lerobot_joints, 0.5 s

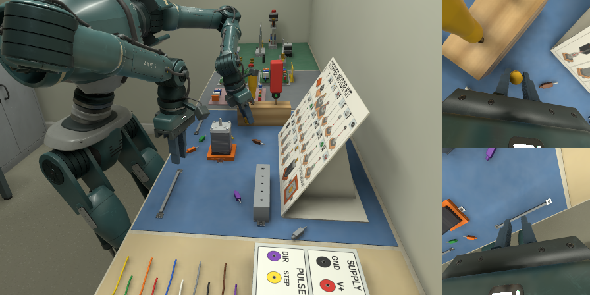R joints 105 35 -120 127 87 -67 89, 327 -123 111, -1 -1 -100, 0 -100 1, 22. L joints 76 59 -105 127 50 -84 122, 374 269 51, 24 24 -94, 71 -70 0, 25. Torso joints 391. Base. Camera 713 -721 516, -36 80 -48, 92 39 -5
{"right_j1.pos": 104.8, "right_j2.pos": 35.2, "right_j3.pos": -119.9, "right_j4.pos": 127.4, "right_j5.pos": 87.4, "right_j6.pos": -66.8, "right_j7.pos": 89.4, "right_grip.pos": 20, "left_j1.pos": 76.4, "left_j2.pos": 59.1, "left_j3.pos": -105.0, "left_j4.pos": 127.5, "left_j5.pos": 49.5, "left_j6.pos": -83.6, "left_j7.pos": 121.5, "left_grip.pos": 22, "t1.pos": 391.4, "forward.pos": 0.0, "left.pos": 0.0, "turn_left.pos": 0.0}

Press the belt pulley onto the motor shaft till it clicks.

{"right_j1.pos": 104.9, "right_j2.pos": 35.2, "right_j3.pos": -119.8, "right_j4.pos": 127.5, "right_j5.pos": 87.6, "right_j6.pos": -66.8, "right_j7.pos": 89.4, "right_grip.pos": 20, "left_j1.pos": 86.0, "left_j2.pos": 43.3, "left_j3.pos": -96.2, "left_j4.pos": 134.6, "left_j5.pos": 65.5, "left_j6.pos": -97.8, "left_j7.pos": 127.5, "left_grip.pos": 0, "t1.pos": 390.2, "forward.pos": 0.0, "left.pos": 0.0, "turn_left.pos": 0.0}
